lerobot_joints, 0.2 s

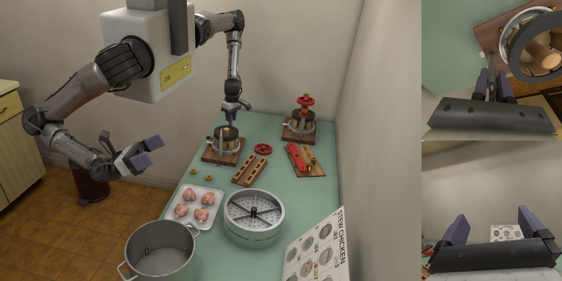R joints -59 10 25 139 -8 44 35, 199 -324 1256, 82 28 49, 28 -96 9, 94. L joints -13 88 -61 126 26 -41 48, 127 433 965, 0 0 -100, -37 -93 0, 19. Torso joints 667. Base. Camera 663 -909 1757, -37 76 -54, 90 44 0
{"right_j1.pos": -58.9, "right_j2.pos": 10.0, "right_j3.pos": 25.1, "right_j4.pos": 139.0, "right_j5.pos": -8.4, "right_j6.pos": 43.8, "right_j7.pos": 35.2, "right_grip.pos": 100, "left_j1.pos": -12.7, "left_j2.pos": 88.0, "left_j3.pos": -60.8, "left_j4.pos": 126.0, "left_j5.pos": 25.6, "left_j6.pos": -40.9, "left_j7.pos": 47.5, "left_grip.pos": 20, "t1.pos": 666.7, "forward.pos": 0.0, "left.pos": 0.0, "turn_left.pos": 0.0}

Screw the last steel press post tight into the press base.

{"right_j1.pos": -58.9, "right_j2.pos": 10.0, "right_j3.pos": 25.1, "right_j4.pos": 139.0, "right_j5.pos": -8.4, "right_j6.pos": 43.9, "right_j7.pos": 35.2, "right_grip.pos": 100, "left_j1.pos": -13.3, "left_j2.pos": 88.0, "left_j3.pos": -60.4, "left_j4.pos": 126.0, "left_j5.pos": 25.5, "left_j6.pos": -40.9, "left_j7.pos": 62.0, "left_grip.pos": 0, "t1.pos": 666.7, "forward.pos": 0.0, "left.pos": 0.1, "turn_left.pos": 0.0}
